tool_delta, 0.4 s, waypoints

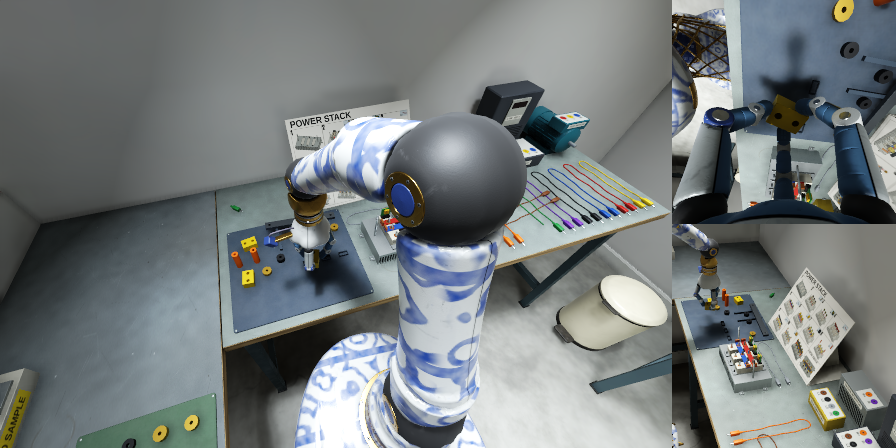R -58 575 388, -1 100 0, 6 0 100, 30, tips 0 -23 146, 21 11 146, -20 11 146. Base. Camera 690, 0 76 65, 100 0 0

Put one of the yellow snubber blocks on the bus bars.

R381577462500498480485t500507498i490495496m512495495 B500500500
